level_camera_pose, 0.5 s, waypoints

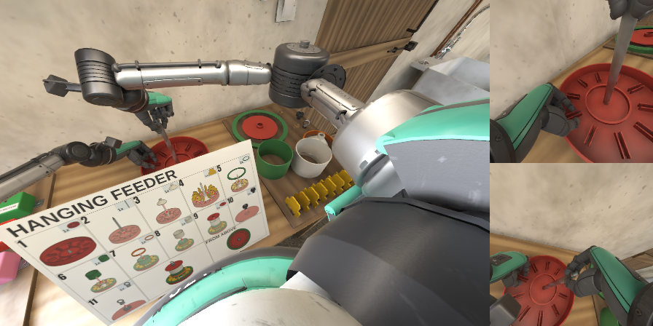R -239 324 369, -2 100 3, 1 -3 100, 3, tips 15 38 123, 23 55 125, 5 59 125, -10 43 56, -22 42 51. L -323 490 364, 42 91 0, 4 -2 -100, 5, tips 15 -32 124, 16 -61 126, 6 -44 74, -10 -40 66, -22 -39 60. Base. Head -31 50. Camera 518, 2 80 60, 100 -3 0
R440581342498600503501497600003t500500500i500500500m500500500r500500500l500500500 L419623341542591500504498400005t500500500i500500500m500500500r500500500l500500500 B500500500 E500500

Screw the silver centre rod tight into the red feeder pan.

R440581342499600503504497600000t502512496i499494498m500493497r500501500
